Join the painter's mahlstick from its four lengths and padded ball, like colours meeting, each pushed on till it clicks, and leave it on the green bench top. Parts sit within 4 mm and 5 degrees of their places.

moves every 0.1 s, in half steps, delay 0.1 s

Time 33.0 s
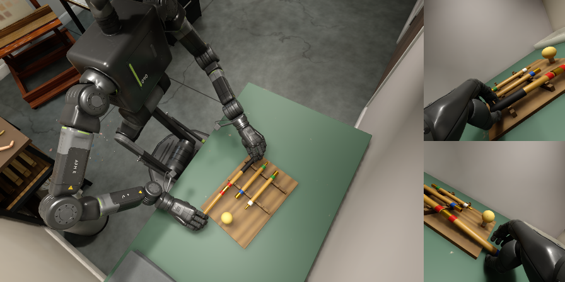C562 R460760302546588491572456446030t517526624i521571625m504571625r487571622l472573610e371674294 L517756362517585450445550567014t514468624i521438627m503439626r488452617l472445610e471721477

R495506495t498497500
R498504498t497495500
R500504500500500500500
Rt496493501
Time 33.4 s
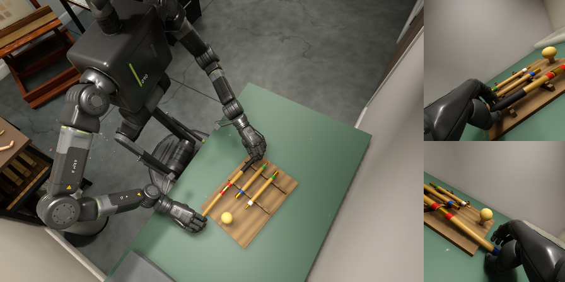C562 R460760301546588491573457446029t517527623i521571625m504571625r487571622l472573610e370674294 L518756362517585450445550567014t514468624i521438627m503439626r488452617l472445610e471721476

Rt495493501
Rt497500501i500496500m500496500r500494500l501495500
R500504500
R500504500498498500500t498501501i500495500m500496500r500494500l500495500
Rt498501500i500495500m500496500r500494500l500495500
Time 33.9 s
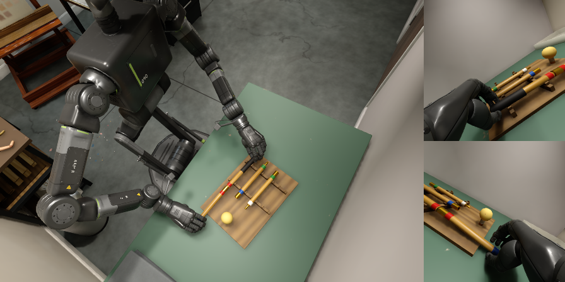C562 R459761301546588492573457447022t517530624i521566625m504567625r487565622l472568610e370674294 L517756362517585450445550567014t514468624i521438627m503439626r488452617l472445610e471721476

Rt498502500i500495500m500496500r500494500l500494500
R505502503i500495500m500496500r500494500l500494500
Rt498501501i500495500m500496500r500494500l500494500
Rt499496501i500500499m500496500r500494500l500494500
